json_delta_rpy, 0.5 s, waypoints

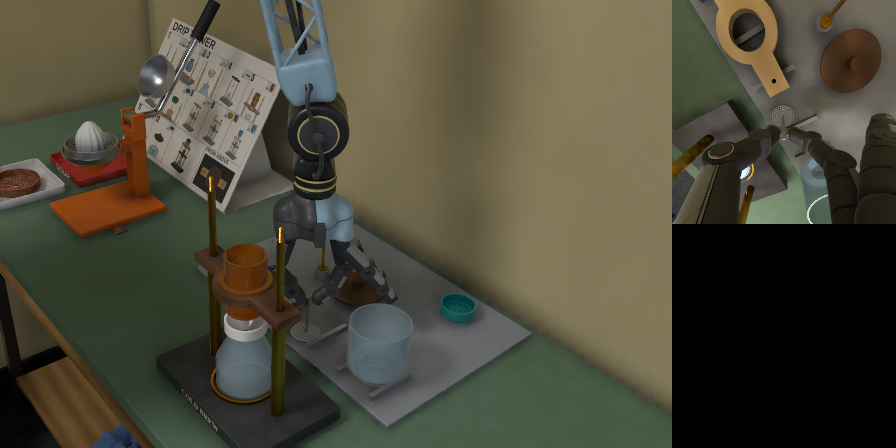R 665 108 88, -1 0 -100, 100 -5 -1, 8, tips 0 -17 175, 30 115 165, 0 14 178, -30 118 163. Base. Camera 448 -808 771, 23 83 -51, 97 -23 6

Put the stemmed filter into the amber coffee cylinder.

{"arm": {"position": {"x": -0.3, "y": 0.6, "z": 63.0}, "grip": 0.00, "thumb": {"thumb_x": 0.0, "thumb_y": 8.6, "thumb_z": -2.7}, "index": {"index_x": 0.0, "index_y": -6.2, "index_z": 4.1}, "middle": {"middle_x": 0.0, "middle_y": -11.9, "middle_z": -5.1}, "ring": {"ring_x": 0.0, "ring_y": -14.3, "ring_z": 9.4}}, "base": {"forward": 0.1, "left": 0.0, "turn_left": 0.0}}
